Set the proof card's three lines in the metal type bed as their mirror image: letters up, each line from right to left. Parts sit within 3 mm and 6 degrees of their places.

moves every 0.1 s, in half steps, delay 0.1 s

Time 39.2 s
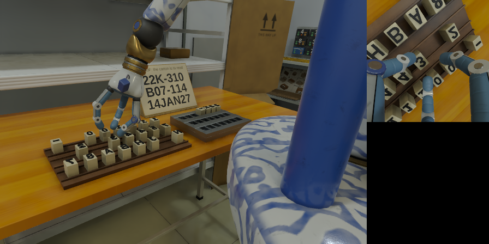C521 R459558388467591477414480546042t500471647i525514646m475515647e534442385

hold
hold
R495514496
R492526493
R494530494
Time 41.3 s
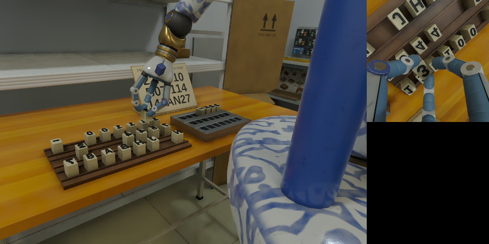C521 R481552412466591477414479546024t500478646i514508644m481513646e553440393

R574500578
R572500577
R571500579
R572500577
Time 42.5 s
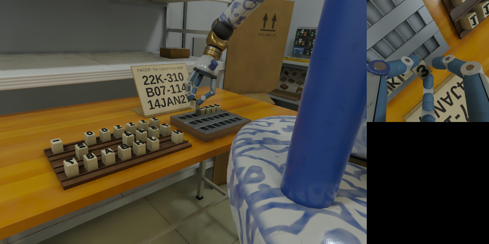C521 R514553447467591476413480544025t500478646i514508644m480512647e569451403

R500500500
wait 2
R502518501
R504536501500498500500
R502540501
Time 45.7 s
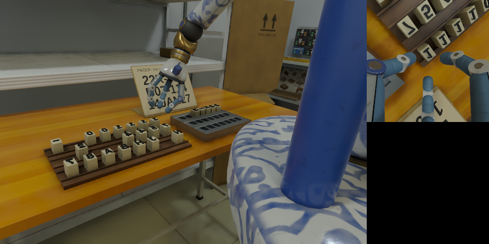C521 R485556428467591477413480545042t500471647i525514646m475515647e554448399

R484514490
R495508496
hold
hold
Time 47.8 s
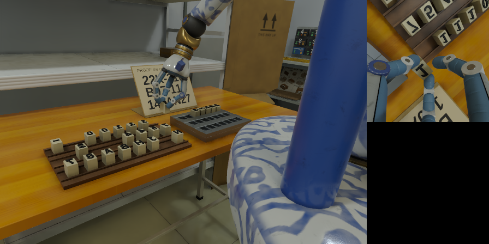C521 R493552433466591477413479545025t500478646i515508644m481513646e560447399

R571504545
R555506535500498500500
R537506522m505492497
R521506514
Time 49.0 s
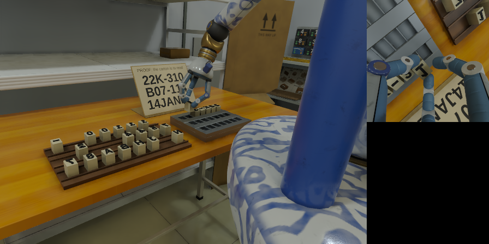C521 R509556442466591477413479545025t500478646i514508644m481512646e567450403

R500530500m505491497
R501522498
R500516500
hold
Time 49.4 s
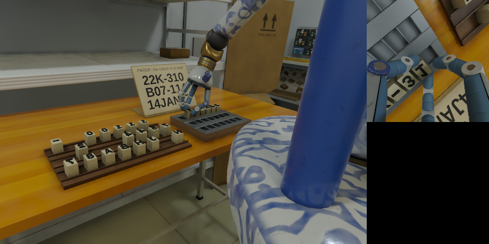C521 R509562442466591477413479546025t500477646i514508644m480512647e567454405

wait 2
Rt500504499m504494498
Rt500501499m501498499
Rt500499500m499500500
Rt500499500i501501500m499501500
Rt500498500i502501500m498501500
Rt500498500i503502500
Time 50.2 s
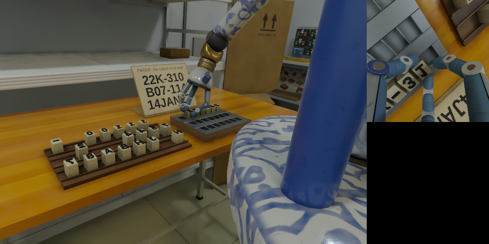C521 R509563442466591477413479546028t500476646i515509644m479513647e566454405

Ri502501500
Ri503502501m499500500
R500498500i504502502
R500480500i505502502
R495462496t500497500i506503502m497501500
R468458476i505503501
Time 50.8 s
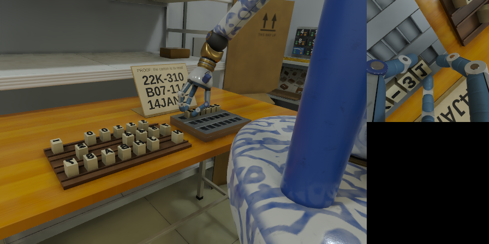C521 R509560442466591477413479546035t500474646i521512646m477513647e567452404

R436464453
R414478439
R408492432
R406498430
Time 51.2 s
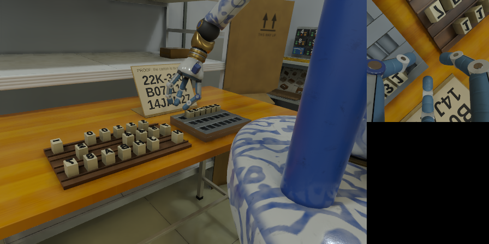C521 R498554434466591477413479546041t500471646i525514646m475514647e561448400

R406500430
R406498432
R408500432
R406500432
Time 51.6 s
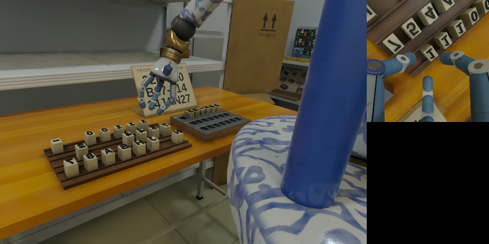C521 R478554420466591477413480546042t500471646i525514646m475514647e549446396

R408500432
R409504433
R418510438
R441516457
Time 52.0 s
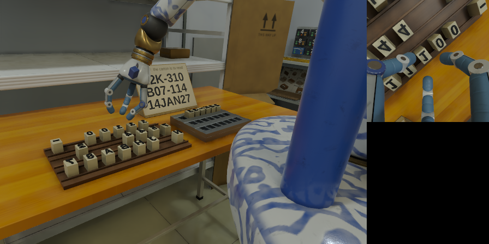C521 R456555405467591477413480545042t500471646i525514646m475514647e533448389

R466518475
R486512491
hold
hold
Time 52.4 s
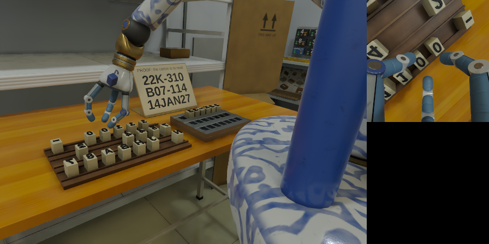C521 R450558400466591477413479546042t500471646i525514646m475514647e529451388

hold
hold
R498514495
R495528492
R494530494498500499500
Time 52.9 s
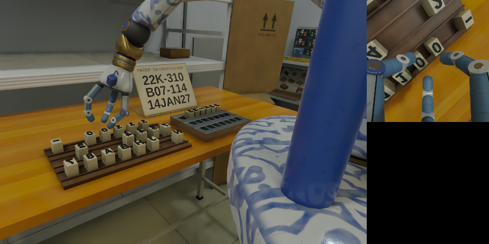C521 R450559400466591477413479546042t500471646i525514646m475514647e529451389

R497522497t500502500i498499500m503498500
R500514500t500505500i496498500m505497500
R500510500m505497500
Rt500505500i496498500m504498499
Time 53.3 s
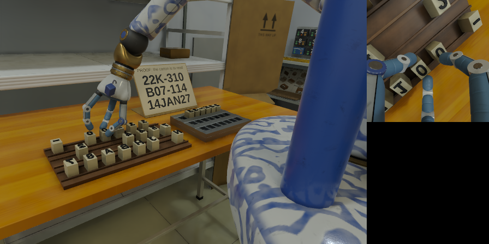C521 R449564399466591477413480546036t500474646i523513646m478513647e527455390

R500496500t500501500i499499500
R500480500t500504498i495497498m506496497
R504460501t500505497i494496497m508495496
R522442515t500506498i494496497m508494497
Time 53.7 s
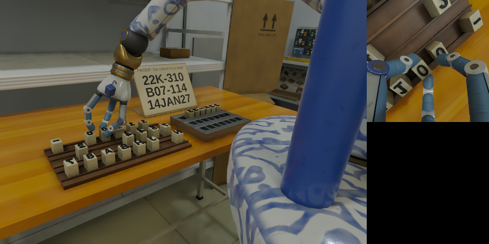C521 R449562399466591477413480546029t500476646i519511645m481512646e528453389

R547436534m506494498e541452493
R571456551e553462506
R586482563t500506498i499500500m504493498
R592496569
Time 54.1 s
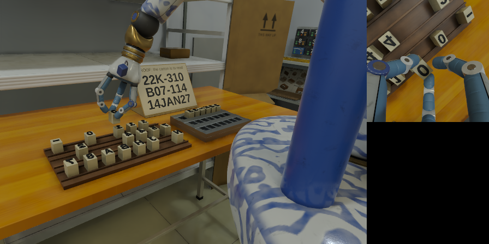C521 R457552405466591477414479546025t500477646i514508643m482513646e535446389

R594500568500498500500
R594500568
R594500568501498498500
R594500568
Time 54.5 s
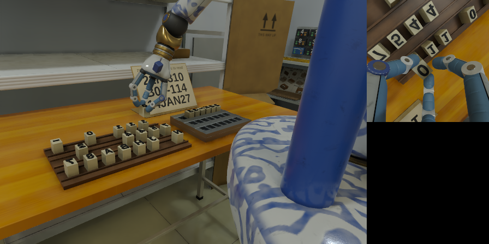C521 R477552419466591477413479545025t500477646i514508643m482512646e549444395

R591500565m504492497
R584502560500498500500
R572504554
R550506537
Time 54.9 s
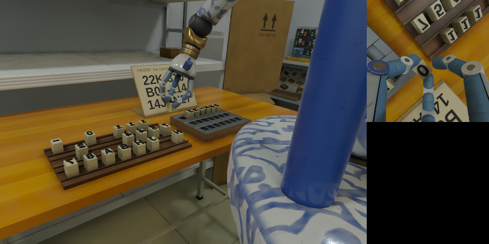C521 R498552434466591476413479544025t500477646i514508643m481512646e562446400

R530506522
R514506509
R505504504
hold
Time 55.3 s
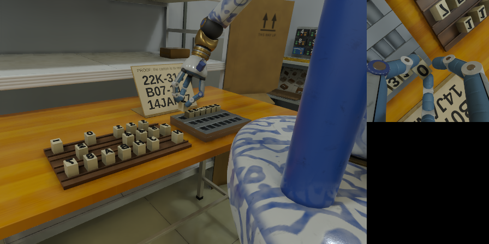C521 R504553438467591476413479544025t500477646i514508643m481512646e564448401

hold
R500500500
hold
R500504500
R501518498
R502534501
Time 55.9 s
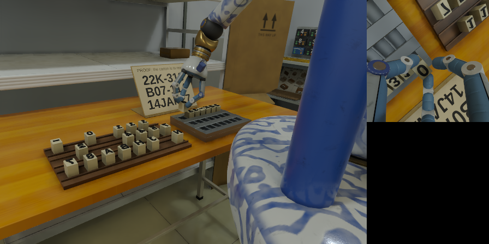C521 R504554438467591477413479544025t500477646i514508643m481512646e564448401

R502538501
R500532500
R501522498
R500516500
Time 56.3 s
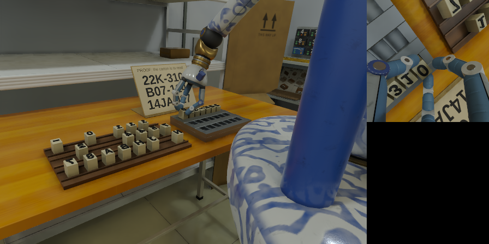C521 R504561438467591476413480544025t500477646i514508643m481512646e563453404

R500508500
hold
hold
Rt500503499m502496499
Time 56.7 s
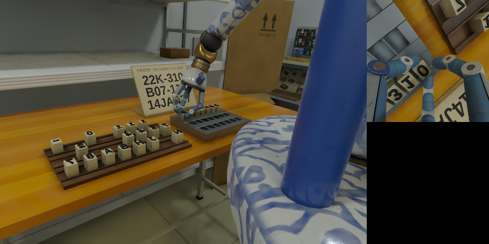C521 R504563438467591477413479544025t500477646i514508643m481512646e563453404

Rt500501500m501500500
Rt500499500i501501500m499500500
Rt500498500i502501500m499500500
Rt500497500i503501500m498500500
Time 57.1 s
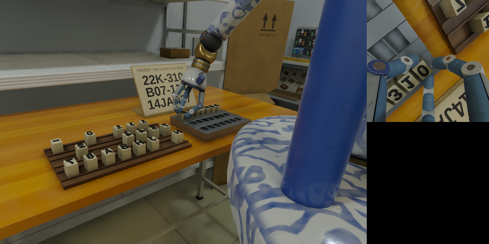C521 R504563438467591477413480544027t500476646i514509643m480513647e563453404

Rt500498500i502501500
hold
Rt500501499
R500490500t500501500i503502502m499500500
R500472500t500500501i505503502
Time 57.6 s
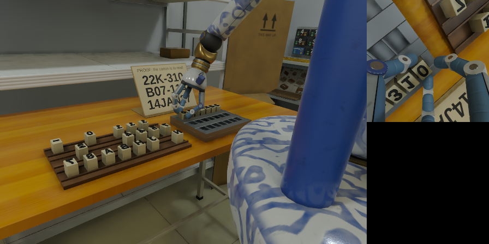C521 R504563438467591477413480544031t500475646i517510643m478513647e563453404

R490460481t500497501i507504503m497502500
R472458449
R456468422t500497500i504502501
R449484407
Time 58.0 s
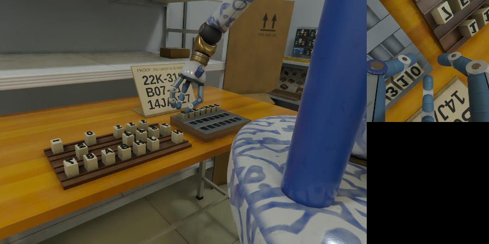C521 R500555432467591477413479544039t500472647i523513646m476515647e561445398

R444496401
R444500401498502499500
R444498401
R445498399
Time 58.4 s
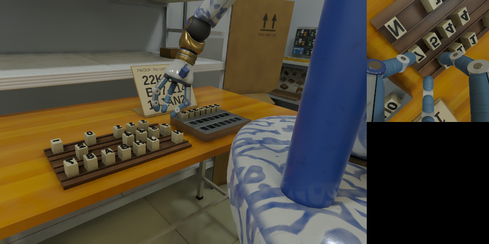C521 R490554414467591477413480545041t500471647i524514646m475515647e556440393

R445500399
R444500401500502500500
R446502404
R449506407
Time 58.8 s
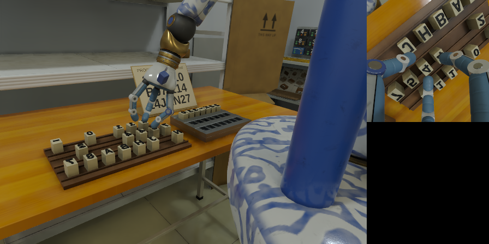C521 R478554393467592477413480545041t500471647i524514647m475515647e548436386

R459514426
R475520453
R487516476
hold
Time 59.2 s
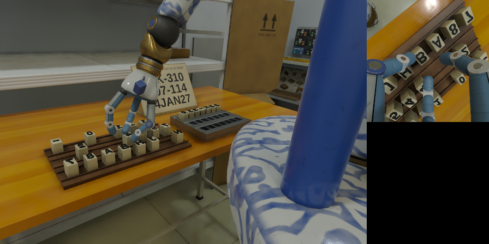C521 R469557378467592477413480546041t500471647i525514647m475515647e539436382

hold
hold
R497516497
R494528494
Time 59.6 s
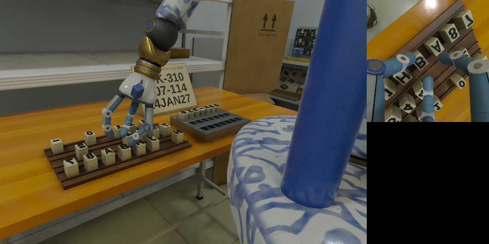C521 R469558377467592477413480546041t500471647i525514647m475515647e538436382

R494530494
R497520497t500503500i498499500m503498500
R499514497t500506500i496498500m505496500
R498508499
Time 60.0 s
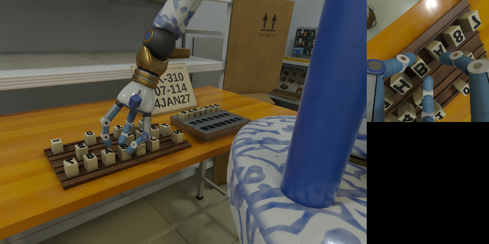C521 R468563376467591477413480546041t500471647i524514646m476515647e535440384

Rt500505500i496498500m504497500
R500498500t500503499i497498499m504497498
R500484500t500506497i493496497m508495496
R503464503
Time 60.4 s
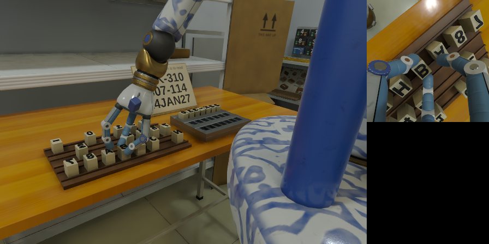C521 R468564376467591477413480546031t500477647i520511646m479512647e535441384

R517444517t500507498i494497498m508494497
R534436536i497498499m506493497
R556454557t500506498m506492497
R570480572
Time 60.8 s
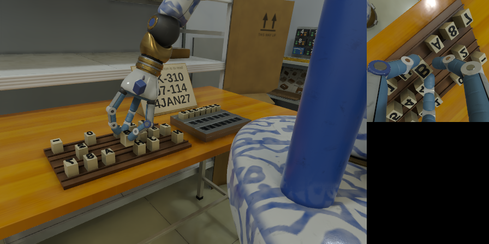C521 R472553381466591478414480546024t500478647i513508644m482513646e545433382

R576496579t500505498i501501501m504492498
R577500581i502501501m503492498
R578500579t500504499m503493498
R578500579i502501501
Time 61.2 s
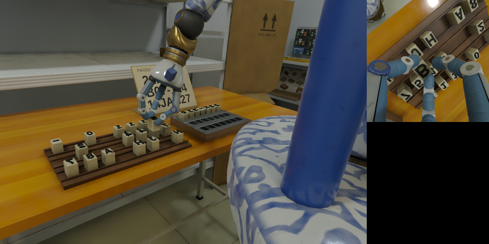C521 R488552397466591477413480546025t500478647i514508644m481512647e558433387

R576500579
R575500580t500504498i502501500m503495498
R575500580t500503499i502501501m502495499
R578500579500498500500i502501501m502496499
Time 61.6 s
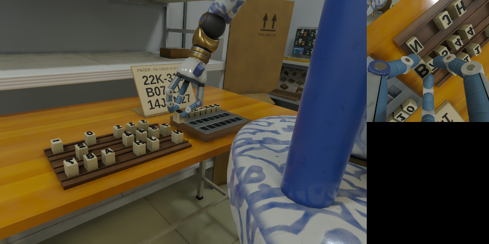C521 R504552413466591477413480546027t500477647i516509645m481512647e568436392

R578500579t500505498i499500500m504494498
R578500579m505494497
R576500579i499500499m505495497
R576500579t500504499e525526518
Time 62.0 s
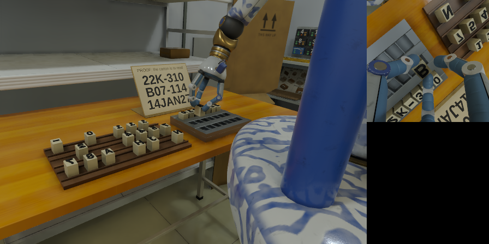C521 R520552429466591476413480545027t500477647i516509645m480512647e577440396

R576502579t500505498i499499499m505494497
R574502578t500506498i498498499m506493497
R567502569t500507497m507493497
R556504557
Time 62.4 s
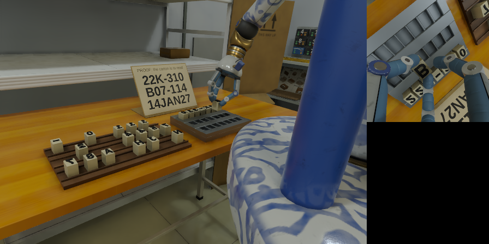C521 R536552446466591476413480545025t500477647i515508644m481512647e582447400

R537506539
R522506523t500506498i499500500m506492497
R509506510
R503504503
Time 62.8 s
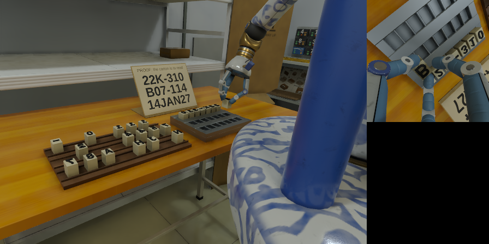C521 R543553452466591476413480545024t500478646i514508644m481512647e584451403

hold
Rt500505498i501500500m505492497
Ri502501500m504493497
Ri502501501m504493498
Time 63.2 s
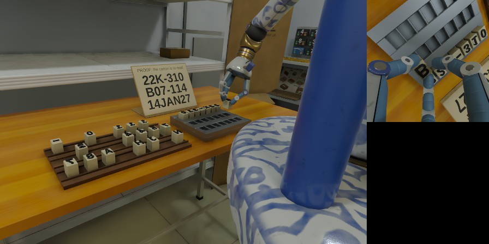C521 R544554453467591476413480545024t500477646i513508644m481512647e584452403

R500502500
R502518501t500506498i499499500m506492497
R502534501i498499499
R501538503
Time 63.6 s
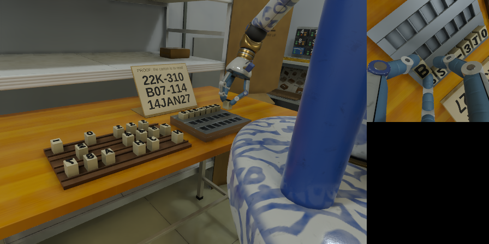C521 R544556453467591476413480545025t500477646i515508644m480512647e584454404

R500530500i500501500m506493497
R500522500t500505498m505493497
R500514500
R500508500i501500500m504494497
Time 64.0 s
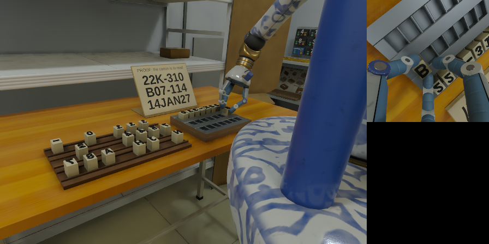C521 R544562453467591476413480545025t500477647i514508644m480512647e584456405

hold
Rm505493497
Rt500506498i499499500m506492497
Rt500505499m505494498
Rt500502499m502498499
Rt500499500i501501500m499500500
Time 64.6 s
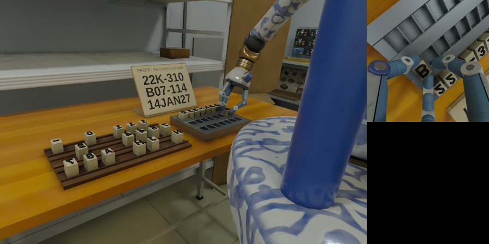C521 R544563453467591477413480545025t500478647i514508644m480512647e584457406

Rt500498500i502502500m498500500
Rt500498500i503502500m498500500
Rt500498500i503502500m498501500
hold
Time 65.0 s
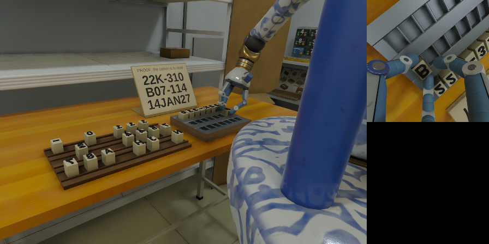C521 R544563453467591477413480545031t500475647i517510644m478514647e584457406

Ri502501501m499500500
R500496500i504502502
R500480500t500499500i504502502
R495464496t500497500i506503502m498501500
R467458480t500497500i505503501m497501500
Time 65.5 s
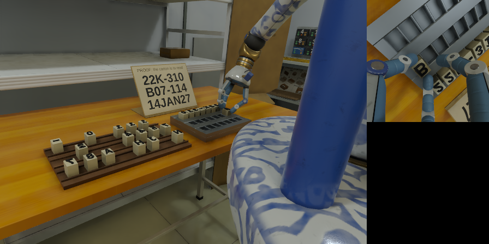C521 R543559453467591477413480545036t500473647i521512646m477514647e584455405

R435464462
R413478447
R404492442
R402498441i501500500
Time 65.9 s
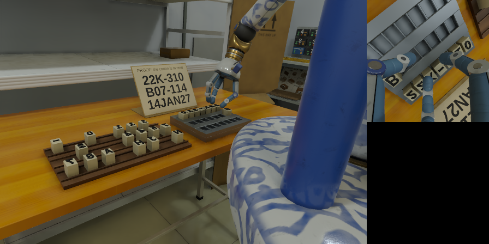C521 R530554445467591477413480545041t500471647i524514647m475514647e579448401

R404500442
R404498442
R402500441
R402500441
